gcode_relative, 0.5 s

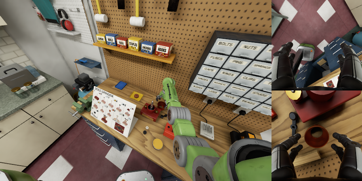R 642 -321 84, 0 0 -100, 88 48 0, 88, tips 18 -52 147, 18 52 147, -18 51 147, -18 -52 147. L 180 668 257, 0 0 -100, 99 15 0, 126, tips 18 74 147, 18 -74 147, -18 -74 147, -18 74 147. Base. Head -6 44. Camera 115 -7 800, 71 -7 -70, -10 -99 0

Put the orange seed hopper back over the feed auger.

T1 G91 G1 X-0.3 Y0.9 Z-23.8 A0.0 B0.0 C0.0 S87.8
